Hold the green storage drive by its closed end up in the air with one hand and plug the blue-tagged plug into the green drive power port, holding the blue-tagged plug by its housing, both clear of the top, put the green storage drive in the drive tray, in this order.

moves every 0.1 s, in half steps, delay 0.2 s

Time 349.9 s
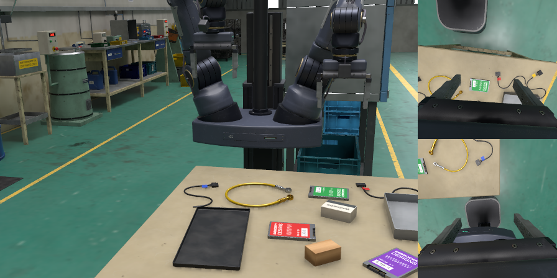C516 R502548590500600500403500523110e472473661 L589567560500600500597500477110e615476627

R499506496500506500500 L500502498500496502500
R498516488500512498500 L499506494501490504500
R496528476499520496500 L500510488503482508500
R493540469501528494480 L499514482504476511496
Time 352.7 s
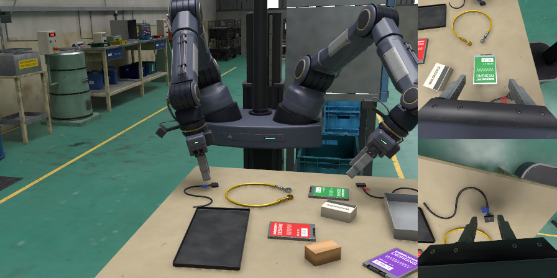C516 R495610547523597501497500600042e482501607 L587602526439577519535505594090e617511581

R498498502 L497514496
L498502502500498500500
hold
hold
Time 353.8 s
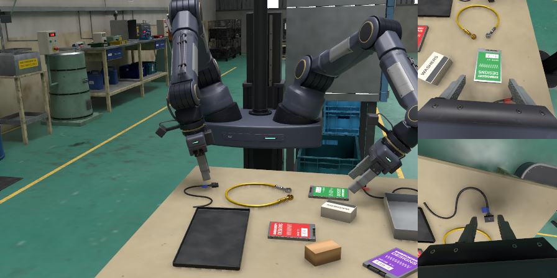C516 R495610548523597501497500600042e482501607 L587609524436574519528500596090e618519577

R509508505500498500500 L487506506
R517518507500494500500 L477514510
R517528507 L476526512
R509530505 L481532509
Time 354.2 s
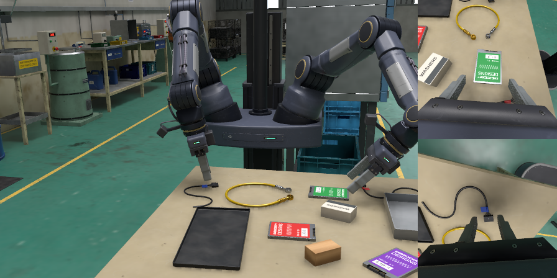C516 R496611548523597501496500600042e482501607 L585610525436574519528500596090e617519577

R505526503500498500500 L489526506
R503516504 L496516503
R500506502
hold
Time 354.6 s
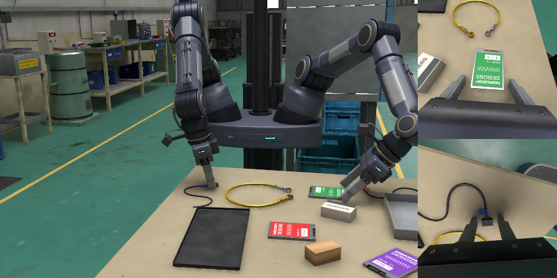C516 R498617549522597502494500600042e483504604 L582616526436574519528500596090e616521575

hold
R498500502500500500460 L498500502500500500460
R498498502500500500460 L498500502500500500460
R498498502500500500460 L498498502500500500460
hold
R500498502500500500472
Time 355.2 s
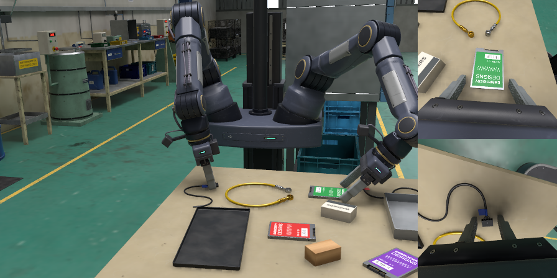C516 R498617549522597502494500600035e484505604 L582616526436574519528500596090e617521575

L501500504500500500460
L501500504500500500490
R498498502 L500500502500500500490
L498500502500500500490
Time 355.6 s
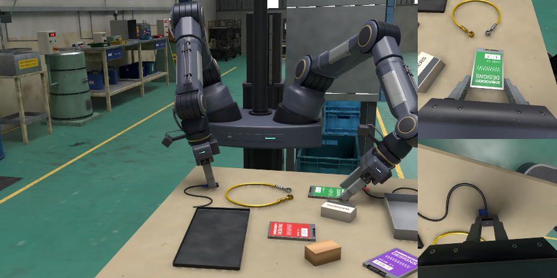C516 R498617549522597502494500600022e484504604 L582616526436574519528500596068e617521575

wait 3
R500486502 L498484502
R498470502 L499466504
R497444505498502500500 L489440508500498500500
R495424507500504500500 L478422512500494500500
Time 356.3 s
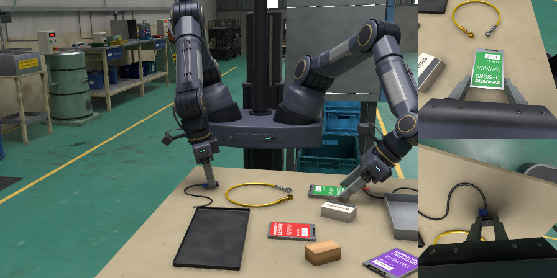C516 R498614549522597502494500600022e484503605 L582613526436574519528500596068e616519576

R493410507500506500500 L461414521500494500500
R491404508500506500500 L444416530500496500500
R486400513500506500500 L431422536500496500500
R481404519500506500500 L427432539
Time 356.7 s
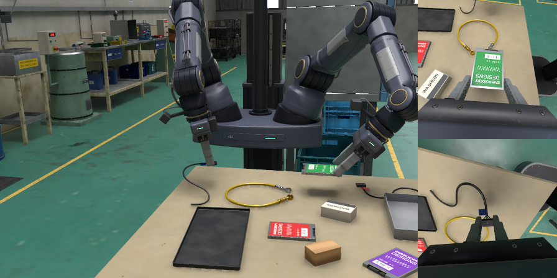C516 R497598550522598500497500600022e484496611 L576598529435574517525500597068e615509581

R470408529500506500500 L424434541
R460418541 L422438542
R450428551502502500500 L420440542
R447434556502504500500 L418438544
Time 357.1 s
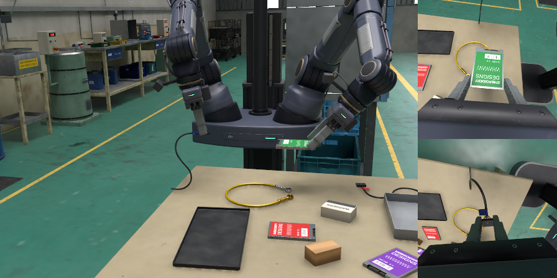C516 R491576556522598499501501600022e480484627 L558582538435575516523500597068e609493593

R465440555500510500500 L418438544
R496448545500516500500 L424442543
R534466521500520500500 L428444541
R562486496500524500500 L433448536
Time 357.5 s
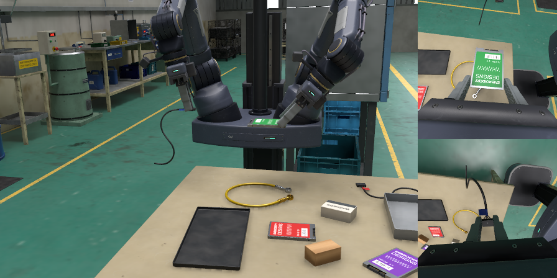C516 R484563566522597497509501600022e476477641 L541569548435575516523500597068e604485601

R559498488502520500500 L452464526
R541500491500512500500 L469476519
R518498497 L486488511
R506498501
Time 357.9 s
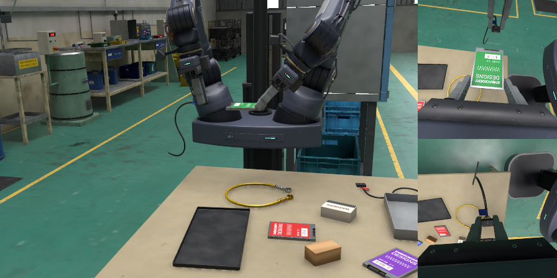C516 R495562565522598495522500597022e481476641 L530561554435575516523500597068e602482606

hold
hold
R500500502500502500500
hold
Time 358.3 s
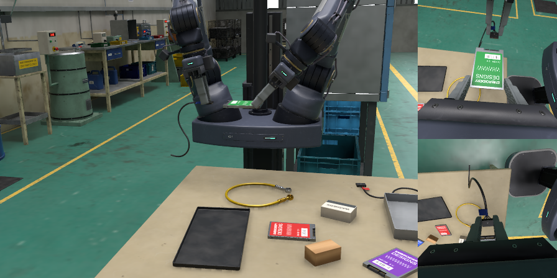C516 R496561565522597495523500597022e481476641 L529561554435574516523500597068e602482606

R500498502500500500500
R500498502 L502498502
hold
hold
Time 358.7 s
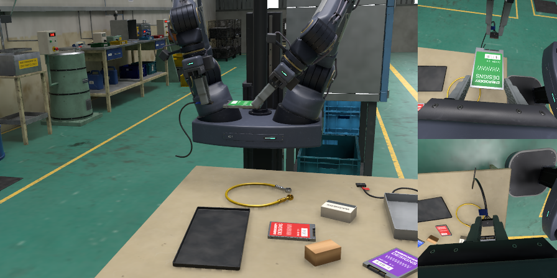C516 R496561565522597495523500597022e481476641 L529561554435574516523500597068e602482606

hold
hold
hold
hold
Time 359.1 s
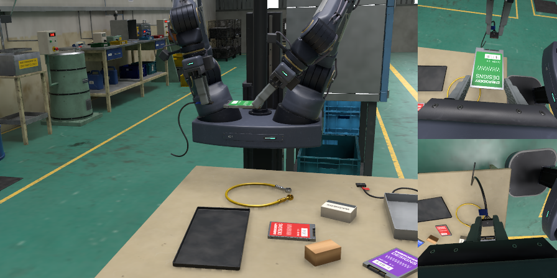C516 R496562565522597495523500597022e481476641 L530561554435574516523500597068e602482606

hold
hold
hold
hold
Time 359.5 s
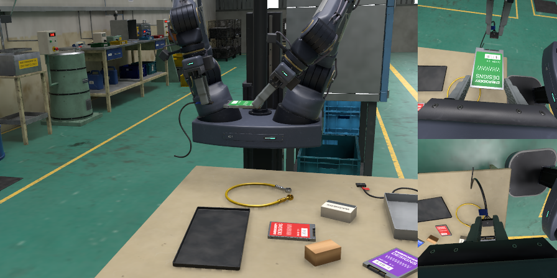C516 R496562565522597495523500597022e481476641 L530561554435574516523500597068e602482606

hold
hold
hold
hold
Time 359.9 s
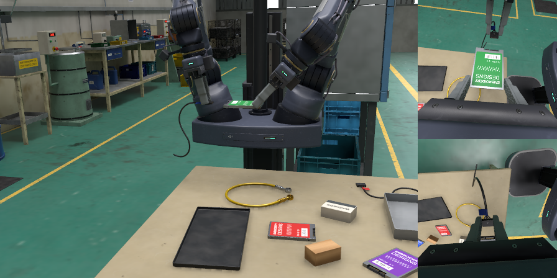C516 R496562565522597495523500597022e481476641 L530561554435574516523500597068e602482606

hold
hold
hold
hold
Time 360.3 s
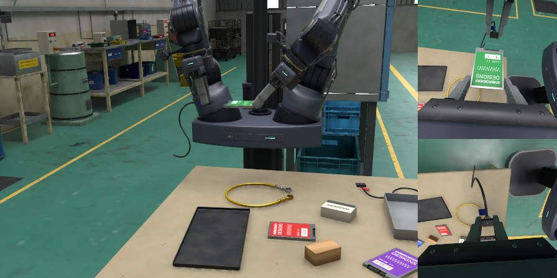C516 R496562565522597495523500597022e481476641 L530561554435574516523500597068e602482606

hold
R510500500
R522500498502502498500
R534498496
R536498496
R528498497
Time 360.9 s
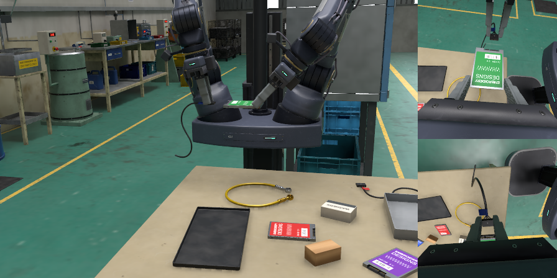C516 R498562564522597495524499597022e482476640 L530561554435574516523500597068e602482606

R518500499
hold
R502498502
hold
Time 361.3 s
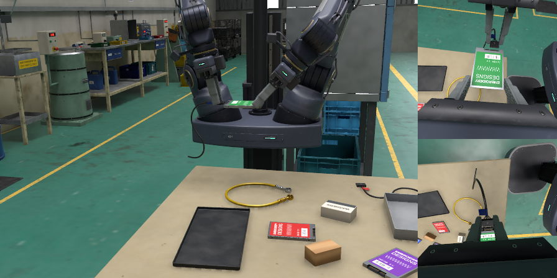C516 R504562563523597495524499597022e484477639 L530561554435574516523500597068e602482606

hold
hold
hold
hold
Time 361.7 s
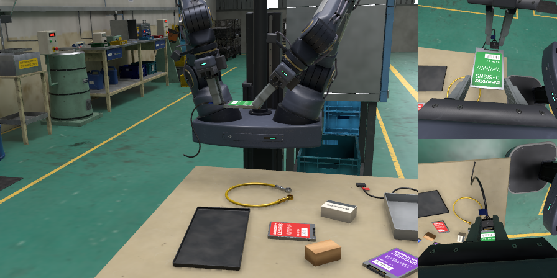C516 R505562563523597495524499597022e484477639 L530561554435574516523500597068e602482606

hold
hold
hold
hold
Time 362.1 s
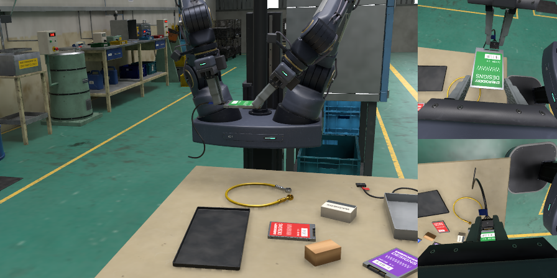C516 R505562563523597495524499597022e484477639 L530561554435574516523500597068e602482606

hold
hold
hold
hold
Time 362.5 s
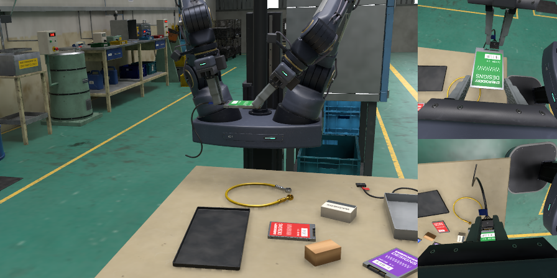C516 R505562563523597495524499597022e484477639 L530561554435574516523500597068e602482606

hold
hold
hold
R502498502
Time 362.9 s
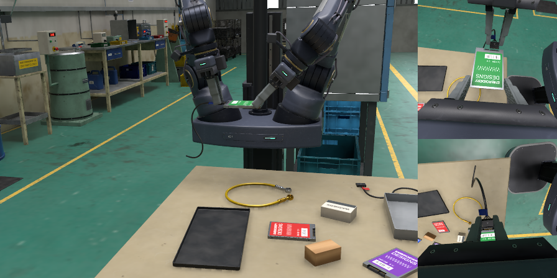C516 R505562563523597495524499597022e484477639 L530561554435574516523500597068e602482606

R504498499502502500500
R506500499
R506500501500500500500
R504498501
hold
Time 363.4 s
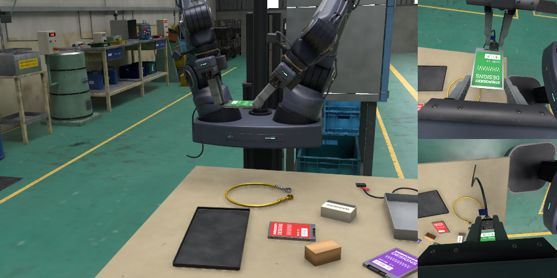C516 R505562563523597496525498597022e485477638 L530561554435574516523500597068e602482606

hold
hold
R506498501
R510498500
R516498497
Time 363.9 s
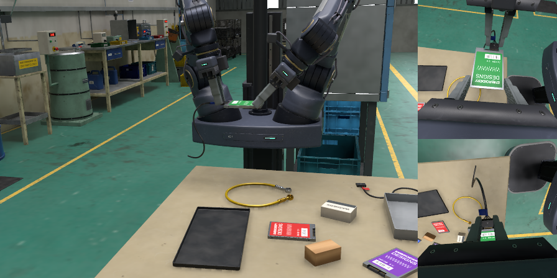C516 R506562563522597496525498597022e485477638 L530561554435575516523500597068e602482606

R520498497
R522498498
R524496498
R526496498
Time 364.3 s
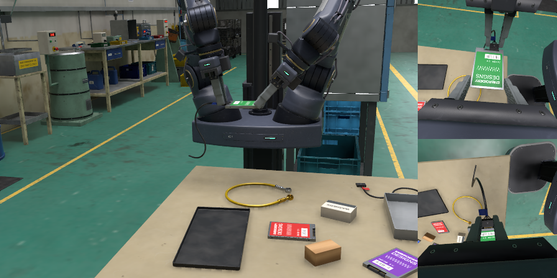C516 R507562562521598496525498597022e486477637 L531561553436575515523500597068e602482606

R526496498
R524496498
hold
hold
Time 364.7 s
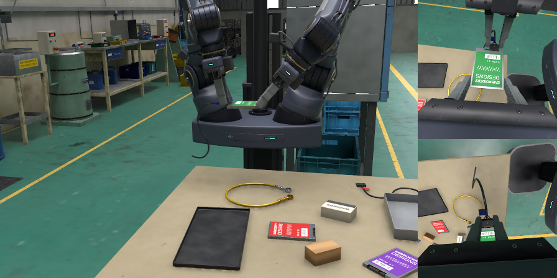C516 R509562561520598496525499597022e487477637 L532561553436576515523500597068e602482606

hold
hold
R507496503
R495496507
R489498508
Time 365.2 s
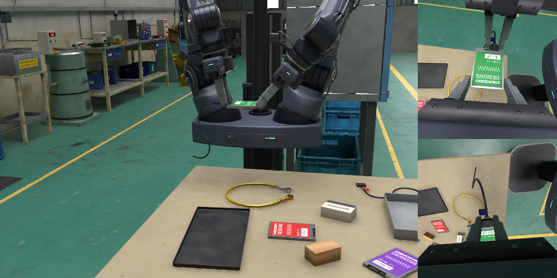C516 R509562561520598496525499597022e487477637 L532561553436576515523500597068e602482606

R487498506
R487498504
R489500504
hold
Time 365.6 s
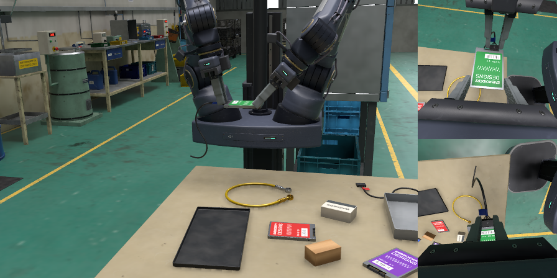C516 R507562562523597496524499597022e485477638 L530561554435574516523500597068e602482606

hold
hold
hold
hold
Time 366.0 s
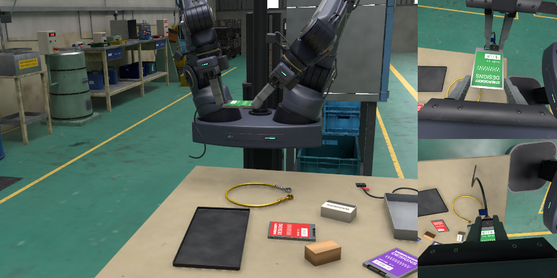C516 R506562562523597496524498597022e485477638 L529561554435574516523500597068e602482606

R498498502
R504498501500500502519
hold
hold
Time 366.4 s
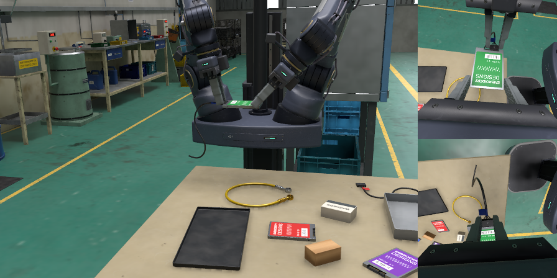C516 R507562562523597496524498597022e485477638 L529561554435574516523500597068e602482606

hold
R500500502
hold
hold
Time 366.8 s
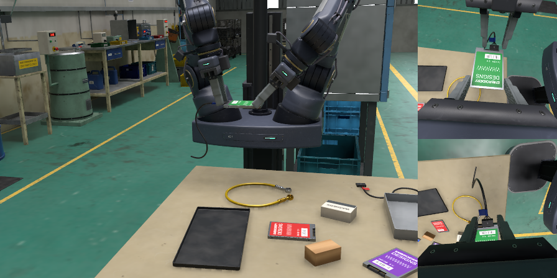C516 R507562562523597496524498597041e485477638 L530561554435574516523500597068e602482606

hold
hold
R496486503
R492472503
R483456505
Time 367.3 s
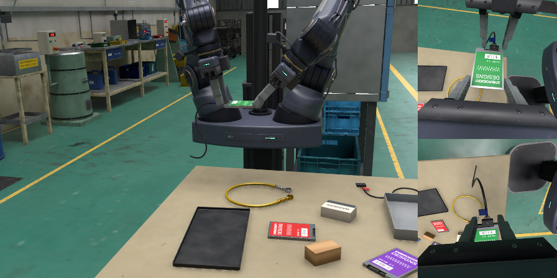C516 R507562562523597496524498597041e485477638 L530561554435574516523500597068e602482606

R469448509
R444454516 L498498500496504501500
R420470522 L497500496490508502500
R406484522 L494502489482514501500
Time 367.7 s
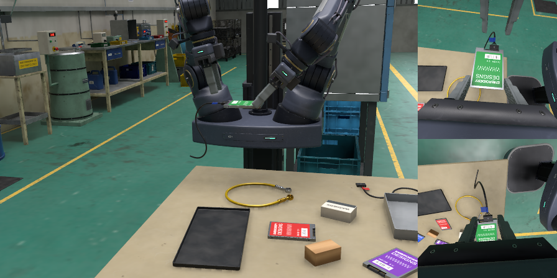C516 R502552563523597496524499597041e483476641 L530561554435574516524500597068e602482606

R410494521 L493502485478518500500
R417498522 L491502483474522500500
R428500520 L491502483472524501500
R448500515 L493502481471526499500
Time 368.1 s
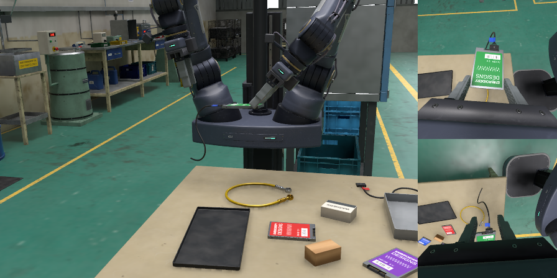C516 R481549568523597496524499597041e475475647 L528561550437577512537516592068e601483605

R467498510 L495502481471526499500
R485498507 L493502481471526499500
L493502481471526499500
L493502481471526497500
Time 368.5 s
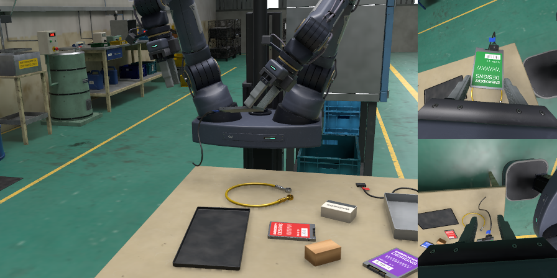C516 R473550570523597496524498597041e473475648 L527562546439579508552532580068e600484603

L493502481473526496500
L491502481473526496500
L493502483473526496500
L493502481473526496500
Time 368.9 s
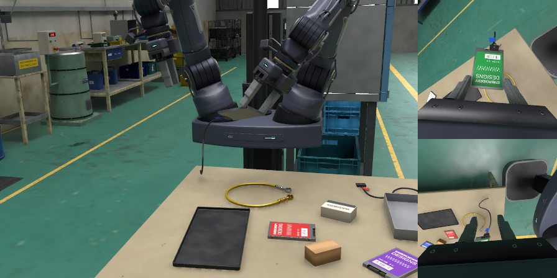C516 R473550571523597496524498597041e473475649 L525563542442581504567545560068e599485601

L493502481473526496500
L493502481475528496500
L493502481475528494500
L493502483475526494500
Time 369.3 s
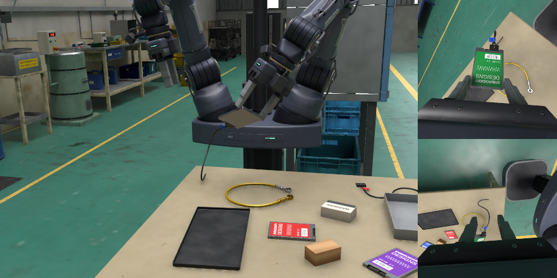C516 R473550571523597496524498597041e473475649 L523564537445583498578553535068e598486599

L493502483475528494500
R500498502 L493502481474528492500
L493502481474528492500
L493500481474528492500
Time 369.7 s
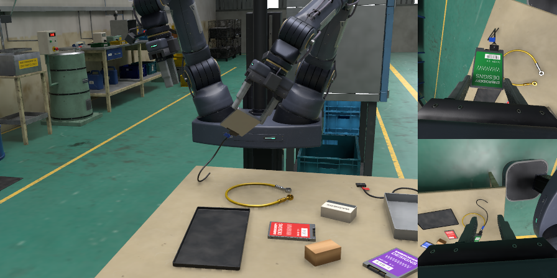C516 R473550571523597496524498597041e473475649 L521565533448585494585553508068e596488596

L493502481476528492500
L493502481476528492500
L493502481476528492500
L493502481476528492500
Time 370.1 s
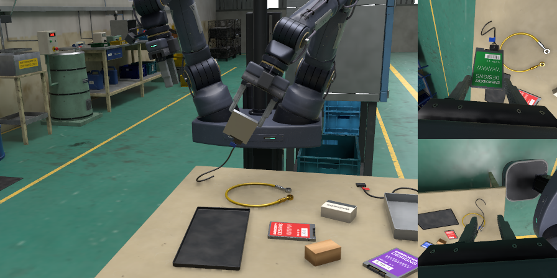C516 R473550570523597496524498597041e473475649 L520566528451587489586546480068e594489594

L493502481476528492500
L493502481476528490500
L493502481478530488500
L493502481478528490500
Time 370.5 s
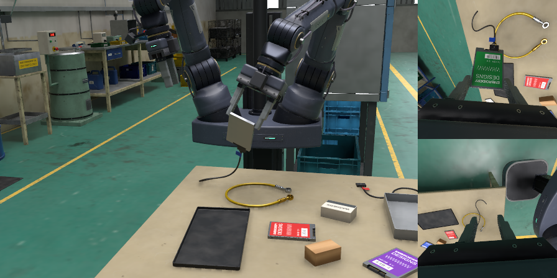C516 R473550570523597496524498597041e473475649 L518567523454587483581532451068e592492592

L493502481478528490500
L495500483478528488500
L493500483478530488500
L493500481478530488500
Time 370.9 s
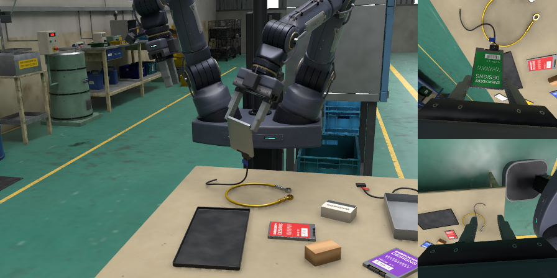C516 R473550570523597496524498597041e473475649 L516567519458588478570516431068e589494589

L492502479480530487500
L493502481479528485500
L493500481479528485500
L493500483479528485500
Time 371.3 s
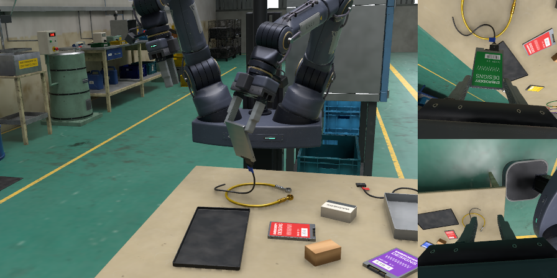C516 R472550570523597496524498597041e473475649 L514568514461588473553497415068e587496587

L495502483482528487500
L495502481481530485500
L494502479481528483500
L493500481481528483500
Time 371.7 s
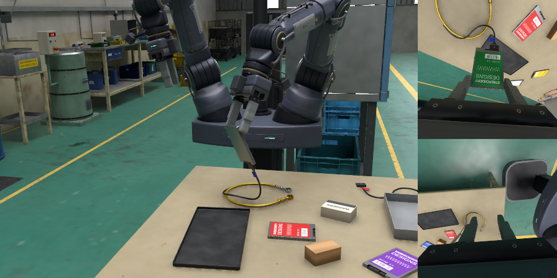C516 R472550570523597496524498597041e473475649 L513569510464588469535482408068e585497586

L493500483481528485500
L493502483481528485500
L493500481481530483500
L493500481481530481500
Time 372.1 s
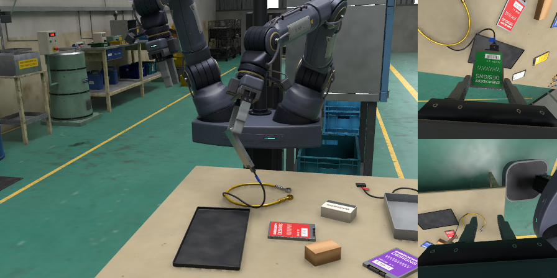C516 R472550570523597496524498597041e473475649 L511569506468587464512466407068e582500584

L493500481483528481500
L493502483483526483500
L493502481483528481500
L495500481483528481500
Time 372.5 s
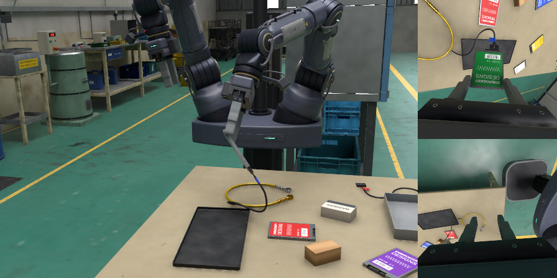C516 R472550570523597496524498597041e473475649 L509570501471587459486454412068e579503582

L493500483484528480500
L495500481484528480500
L493502481484528480500
L493500481484526478500
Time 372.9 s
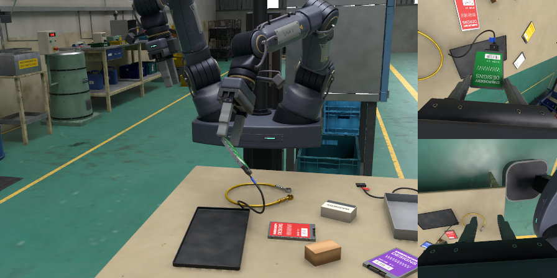C516 R472550570523597496524498597041e473475649 L507571497475585454461448424068e575506581

L493500481484528478500
L495500483484528478500
L495502481484528478500
L495500481484526478500
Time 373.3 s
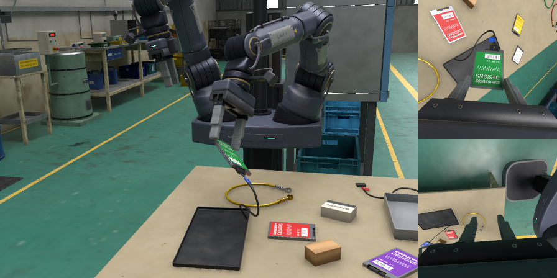C516 R472550570523597496524498597041e473475649 L506571492478584450438448441068e572509579

L493500481486526476500
L493500483486526476500
L493500481486528476500
L495500481486526476500
